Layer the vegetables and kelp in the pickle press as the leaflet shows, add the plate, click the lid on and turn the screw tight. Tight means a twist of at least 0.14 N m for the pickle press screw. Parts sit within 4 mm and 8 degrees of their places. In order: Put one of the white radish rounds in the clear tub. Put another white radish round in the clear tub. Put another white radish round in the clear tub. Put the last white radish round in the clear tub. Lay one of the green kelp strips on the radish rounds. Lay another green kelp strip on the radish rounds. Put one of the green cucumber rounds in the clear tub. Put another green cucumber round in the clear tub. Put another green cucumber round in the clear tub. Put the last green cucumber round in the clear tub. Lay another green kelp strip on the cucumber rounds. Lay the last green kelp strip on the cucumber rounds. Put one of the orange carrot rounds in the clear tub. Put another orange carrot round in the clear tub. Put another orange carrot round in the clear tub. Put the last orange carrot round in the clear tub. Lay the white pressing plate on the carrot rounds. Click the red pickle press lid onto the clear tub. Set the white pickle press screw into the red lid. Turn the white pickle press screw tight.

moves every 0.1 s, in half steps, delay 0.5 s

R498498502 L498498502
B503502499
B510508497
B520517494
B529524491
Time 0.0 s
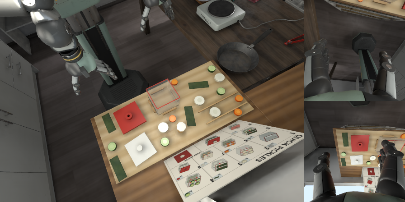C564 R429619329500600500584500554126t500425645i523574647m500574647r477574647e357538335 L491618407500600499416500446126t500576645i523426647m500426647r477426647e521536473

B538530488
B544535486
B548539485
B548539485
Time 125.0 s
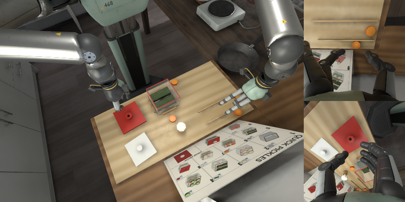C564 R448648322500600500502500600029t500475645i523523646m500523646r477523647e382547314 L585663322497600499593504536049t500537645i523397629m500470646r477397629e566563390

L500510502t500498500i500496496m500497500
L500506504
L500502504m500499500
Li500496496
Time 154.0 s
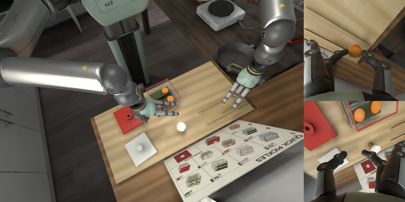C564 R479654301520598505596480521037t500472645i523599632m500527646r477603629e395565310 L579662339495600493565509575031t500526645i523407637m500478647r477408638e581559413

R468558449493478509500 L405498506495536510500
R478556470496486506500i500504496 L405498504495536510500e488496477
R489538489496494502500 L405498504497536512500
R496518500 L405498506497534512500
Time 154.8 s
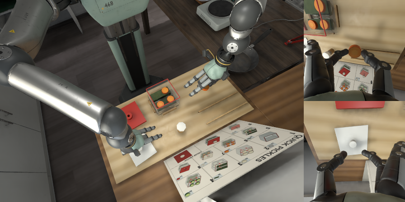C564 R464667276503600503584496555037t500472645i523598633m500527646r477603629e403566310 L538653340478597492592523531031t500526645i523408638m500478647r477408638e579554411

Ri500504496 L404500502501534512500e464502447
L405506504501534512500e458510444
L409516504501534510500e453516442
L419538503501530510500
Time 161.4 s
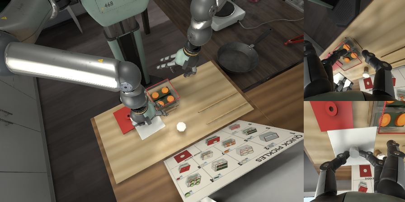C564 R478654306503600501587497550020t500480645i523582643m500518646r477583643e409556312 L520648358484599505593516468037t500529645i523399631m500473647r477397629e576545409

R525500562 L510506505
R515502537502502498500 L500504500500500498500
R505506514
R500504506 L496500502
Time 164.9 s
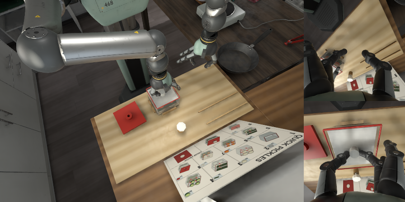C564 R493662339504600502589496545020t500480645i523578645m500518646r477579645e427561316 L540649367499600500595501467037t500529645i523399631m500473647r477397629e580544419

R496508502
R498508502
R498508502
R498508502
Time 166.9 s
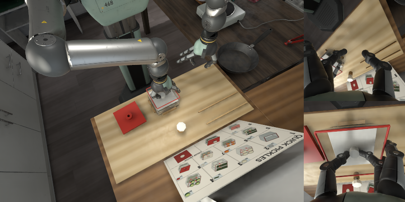C564 R493668339504600502589496545023t500479645i523578645m500520646r477579645e428565316 L540649367500600500595501467037t500529645i523399631m500473647r477397629e580544419

Rt500499500m500501500
Rt500496500m500504500
Rt500496500
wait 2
R498496502
R498482502i500502499r500502499
R494464500t500498500i500513493m500502500r500512493
R484442495t500494500i500514492m500506500r500514492
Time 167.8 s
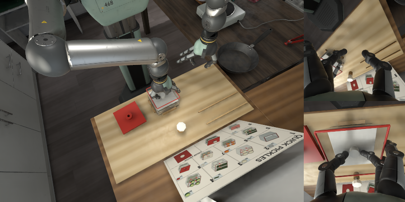C564 R493668338504600502589496545031t500475645i523578645m500524646r477579645e428565316 L540649367499600500595501467037t500529645i523399631m500473647r477397629e580544419

R471434490t500493500i500514492m500507500r500514492
R450446478500498500500i500512491r500512491
R428468468i500511492r500510492
R417484461500498500500i500505496r500505496e417486485
R411496456500496502500i500503498e415488489
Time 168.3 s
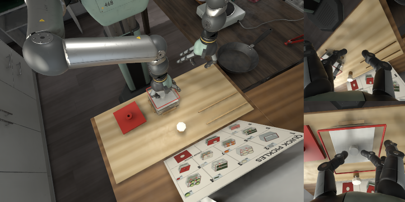C564 R493663338504600502589496545033t500474645i523585642m500525646r477584642e426561315 L540649367499600500595501467037t500529645i523399631m500473647r477397629e580544419

R409500456i500504496r500504496e412494493
R411502458500498500500r500504497e412500499
R413512461500496500500i500503497r500503497e412508501
R417526463e421518503
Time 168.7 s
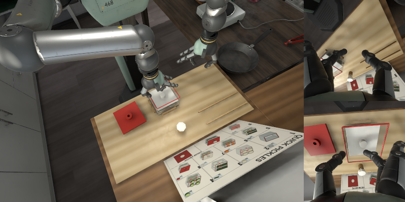C564 R481653333504600502589495546045t500468645i523597634m500531647r477597634e410555312 L540649367499600500595501467037t500529645i523399631m500473647r477397629e580544419

R430546468500498502500e446524503
R450558478
R473548488
R488528495
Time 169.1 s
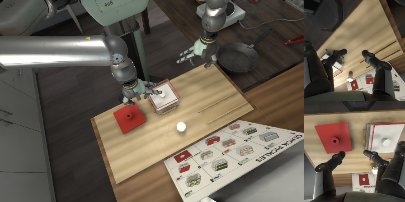C564 R462654323504600502588496548046t500467645i523601630m500531647r477600631e390555311 L540649367499600500595501467037t500529645i523399631m500473647r477397629e580544419

R498512502
R500504502
hold
hold
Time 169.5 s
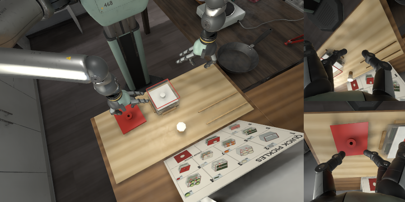C564 R448664317503600502587496549046t500467645i523602629m500531647r477603629e381561312 L540649367500600500595500467037t500529645i523399631m500473647r477397629e580544420

hold
hold
R500498504
hold
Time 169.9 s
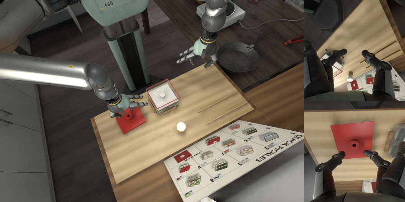C564 R448667317503600502587496549046t500467645i523602629m500531647r477603629e381562312 L540649367500600500595500467037t500529645i523399631m500473647r477397629e580544420

hold
R502510504500498500500
R503522506
R502540504500498500500
R500550502
R500544502
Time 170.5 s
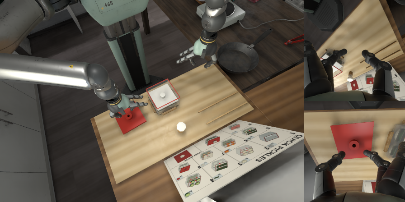C564 R448667317503600502587496549046t500467645i523602629m500531647r477603629e381562312 L540649367500600500595500467037t500529645i523399631m500473647r477397629e580544419

R498528502498500498500
R498514504
R498504502
hold
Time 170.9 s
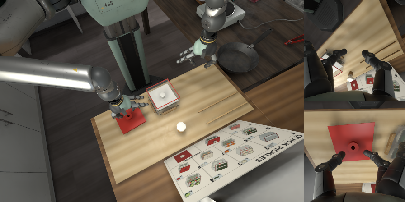C564 R448674317503600502586497550046t500467645i523602629m500531647r477603629e383567311 L540649367500600500595500467037t500529645i523399631m500473647r477397629e580544419

hold
R498498500t500502500m500498500
R496498500t500503499m500495499r500499501
Rt500501500m500499500r500500501
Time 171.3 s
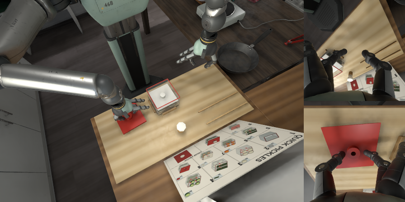C564 R448679317503600502586496550046t500467645i523602629m500531647r477603629e383569311 L540649367500600500595500467037t500529645i523399631m500473647r477397629e580544420

Rt500504500m500497500
Rt500507500m500495500
Rt500510500m500491500
Rt500505500m500495500
Rt500504499i500498502m500493498r500500499
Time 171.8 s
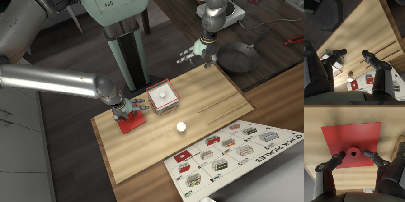C564 R448679317503600502586496550042t500469645i523602629m500529646r477603629e383569311 L540649367500600500595500467037t500529645i523399631m500473647r477397629e580544420

Rt500508497i500495504m500486495r500497503
R500496502t500511496i500494505m500482493r500494505
R500484502i500494505m500483494r500493505
R500468502t500513496i500494505m500481494r500493505e500474500
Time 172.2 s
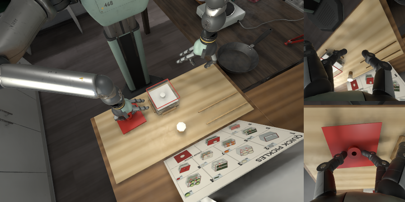C564 R448679317503600502586496550032t500474645i523602629m500525647r477601630e383569311 L540649367500600500595500467037t500529645i523399631m500473647r477397629e580544419

R507442507i500493505r500493505e502460500
R521420514i500493505r500493504
R538412521500502502500i500493504r500494504
R554416529i500493504r500495503
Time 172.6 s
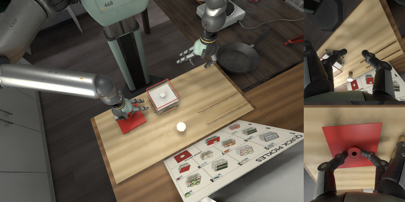C564 R448679317503600502586496550030t500475645i523597633m500523646r477597634e383569311 L540649367500600500595500467037t500529645i523399631m500473647r477397629e580544419

R567426536500502500500i500493504r500495503
R577440541500504500500i500493504r500497501
R585460545502504500500e592472506
R588480548502504500500r500498501e603464515
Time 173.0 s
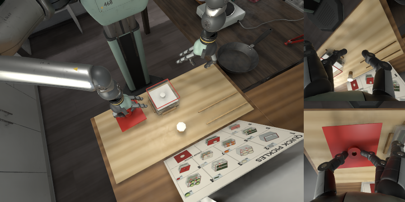C564 R451665319504600502586496550030t500475644i523590639m500523646r477588640e385560311 L540649367500600500595500467037t500529645i523399631m500473647r477397629e580544419

R590492548500504500500r500496502e605474519
R586496547500504500500e597494520
R573502540e581508519
R556508531500502498500e559510515
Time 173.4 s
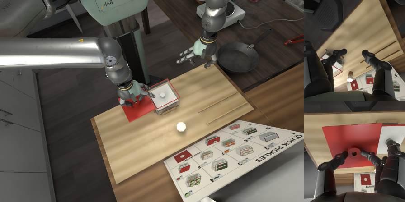C564 R467651326503600501588496548030t500475644i523582644m500523646r477583643e401552311 L540649367500600500595500467037t500529645i523399631m500473647r477397629e580544419

R533514519e537514509
R511520509
R500514504
R498504502
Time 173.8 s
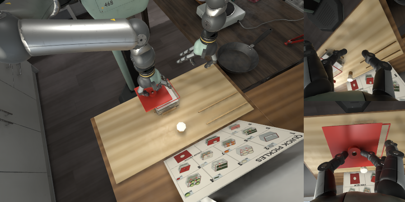C564 R487649336503600502589497545030t500475644i523580645m500523646r477579645e422549316 L540649367500600500595501467037t500529645i523399631m500473647r477397629e580544419

hold
hold
hold
hold
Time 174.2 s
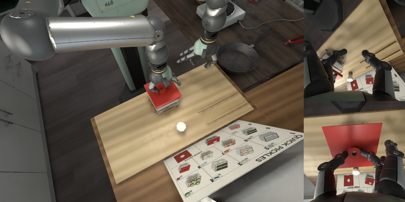C564 R493653339503600502589496545030t500475644i523580645m500523646r477579645e427552317 L540649367500600500595501467037t500529645i523399631m500473647r477397629e580544419

hold
hold
R496498500
R494498500
hold
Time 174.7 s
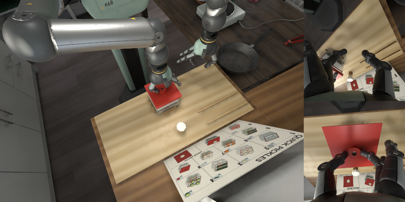C564 R493653339504600502589496545030t500475644i523580645m500523646r477579645e427552317 L540649367499600500595501467037t500529645i523399631m500473647r477397629e580544419

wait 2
R498500502
R498502500500498500500
R498504500
R498506500500498500500
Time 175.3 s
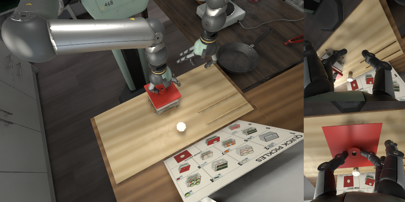C564 R493653339504600502589496545030t500475644i523580645m500523646r477579645e427552317 L540649367499600500595501467037t500529645i523399631m500473647r477397629e580544419

R498506502
R496506502
R496508502500500498500
R498508502
R498506500
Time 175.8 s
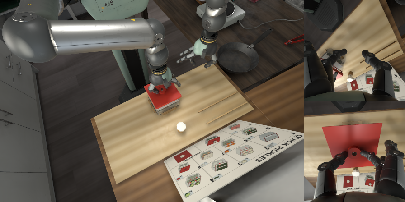C564 R493654339503600502589496546030t500475644i523580645m500523646r477579645e427553317 L540649367499600500595501467037t500529645i523399631m500473647r477397629e580544419

R498506500
R498506502
R498504502
hold
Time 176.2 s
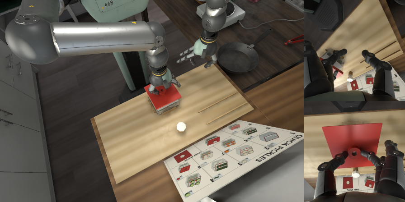C564 R493656339504600502589496546030t500475644i523580645m500523646r477579645e427554316 L540649367499600500595501467037t500529645i523399631m500473647r477397629e580544419

hold
R498498502
hold
hold
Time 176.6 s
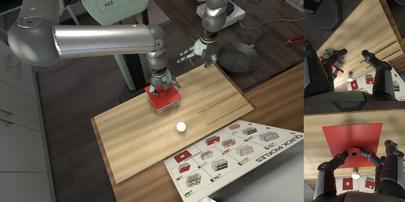C564 R493658339504600502589496546030t500475644i523580645m500523646r477579645e427555316 L540649367500600500595501467037t500529645i523399631m500473647r477397629e580544419

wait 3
R496504502
R496508502
R496512502
R498516502
R498520502
R496522500
R496520502
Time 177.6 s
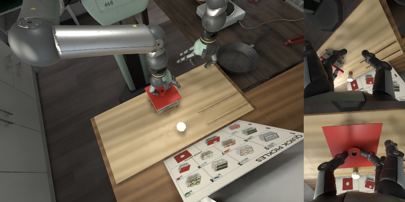C564 R493658339504600502589495546030t500475644i523580645m500523646r477579645e427556316 L540649367500600500595501467037t500529645i523399631m500473647r477397629e580544419

hold
R498512502
R498504502
R496500502
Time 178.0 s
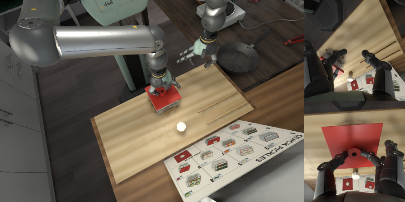C564 R493659339504600502589495546029t500475644i523580645m500523645r477579645e427556316 L540649367500600500595500467037t500529645i523399631m500473647r477397629e580544419

R496496502
hold
hold
Rt500509498m500485496r500499500
Rt500503499m500495499
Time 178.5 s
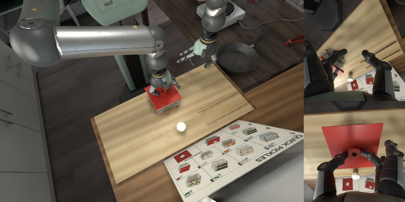C564 R493659339504600502589496546030t500475644i523580645m500523645r477579645e427556316 L540649367500600500595501467037t500529645i523399631m500473647r477397629e580544419

Rt500499500m500501500r500501500
Rr500501500
Rt500499500
Rt500499500m500501500
Rt500497500m500502500
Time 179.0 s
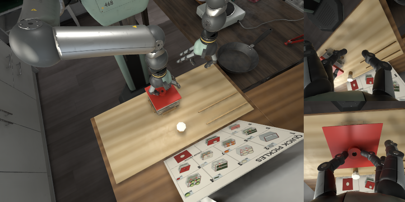C564 R493658339504600502589496546033t500474644i523580645m500525646r477579645e427556316 L540649367499600500595501467037t500529645i523399631m500473647r477397629e580544419

Rt500494500i500507496m500505500r500508496
Ri500513492r500513492
Ri500517489r500517489
R498496500i500513491r500515489
R496484500i500511492r500511491
R488468497r500507494
R471456488i500504496
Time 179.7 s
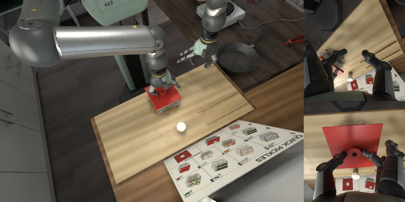C564 R493658339504600502589496546041t500470644i523585642m500529646r477585642e427556316 L540649367499600500595501467037t500529645i523399631m500473647r477397629e580544419

R450452476500500502500 L496498500m500499500
R429464466500500502500i500501499r500501499e431472488 L493498491500496500500t500504500m500496500
R413484459i500504496e419482487 L488498479500490500500t500507500m500492500
R407496454500500502500i500504496r500501500 L481498462500480500500
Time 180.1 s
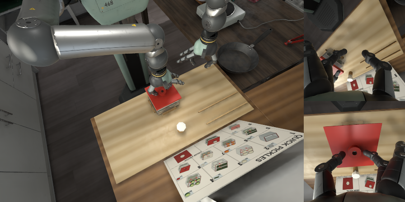C564 R492655339504600502589495546045t500468644i523601631m500530646r477600631e426554316 L540649367499600500595501467037t500529645i523399631m500473647r477397629e580544419

R407500454i500504496 L476498446500472500500
R407500454498500502500 L473498438500468500500
R407498456498500504500 L471498433500466500500t500502500
R409498458e417498509 L471498433500464500500
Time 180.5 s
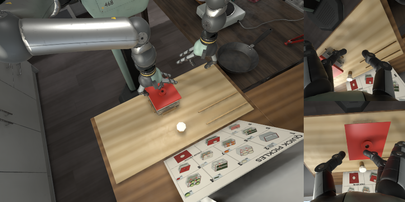C564 R478648332503600502589496546045t500468644i523600632m500530646r477602629e410548313 L539649365499600500596501471043t500531645i523399631m500470647r477397629e579544417

R409500456e415500513 L471498433500464502500
R409498456500500502500e416502517 L471498433500464502500
R413498459 L472498431498464500500
R427498464498500502500 L471500433498466500500
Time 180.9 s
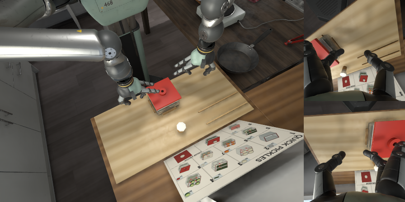C564 R458648321502600501589498546045t500468644i523600632m500530646r477603629e390549312 L534649351499600500600501494052t500535645i523399631m500466647r477397629e574545405

R442498473 L473498434500466502500
R467502485 L473498434500464502500
R488506495 L473500434498464500500
R498506500500500502500 L473500434498466500500
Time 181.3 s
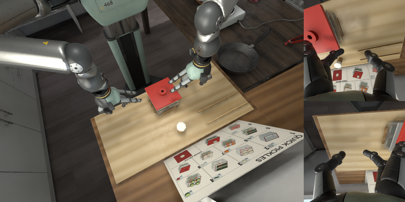C564 R439648312501600501589498546045t500468644i523600632m500530646r477603629e370549316 L528649336498600500598502521052t500536645i523399631m500466647r477397629e566547394

L475500436500466500500
L473500434498464500500e436516454
L473508438498466502500e435518458
L478528448498472500500e437534461
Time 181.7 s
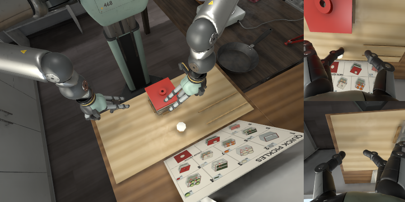C564 R430649308501600500589499546045t500468644i523600632m500530646r477603629e363551319 L522649320498600499588502547052t500536645i523399631m500466647r477397629e556551383

L483546458498478500500
L492546477498486500500
L499532492498494500500
L500516500
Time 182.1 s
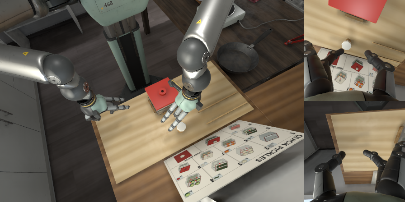C564 R430649307500600500589500546045t500468644i523600632m500530646r477603629e363551319 L516650305497600499573503568052t500536645i523399631m500466647r477397629e542554373

L500506504
L500500504500500500500
hold
hold
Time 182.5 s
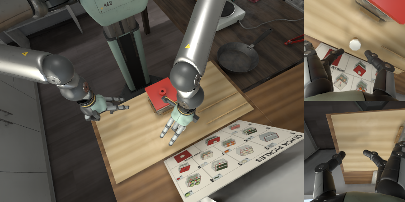C564 R430649307500600500589500546045t500468644i523600632m500530646r477603629e363551319 L514659298498600498565503576052t500536645i523399631m500466647r477397629e535562369

hold
hold
hold
R502498504 L503498506
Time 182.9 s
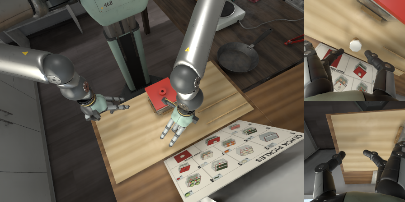C564 R430649307500600500589500546045t500468644i523600632m500530646r477603629e363551319 L514660298498600498565503576052t500536645i523399631m500466647r477397629e534563368

R503498506 L505498506
L503496506
R504496504
hold
hold
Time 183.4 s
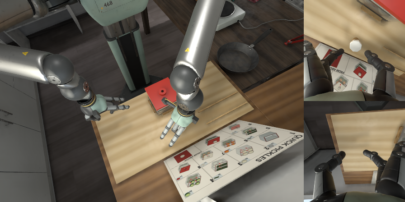C564 R430649307500600500589500546045t500468644i523600632m500530646r477603629e363551319 L514660299498600498565503576052t500536645i523399631m500466647r477397629e535563369

L502510502498502500500
L504524500498504500500
L506542502
L502554502
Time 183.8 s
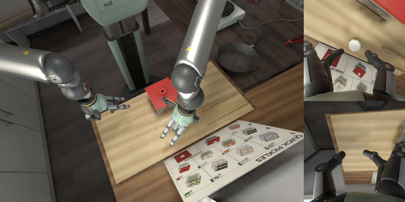C564 R431649308500600500589500546045t500468644i523600632m500530646r477603629e364551318 L514660299498600498565503576052t500536645i523399631m500466647r477397629e535562369

L500546502
L500530504
L502512504
L502502504
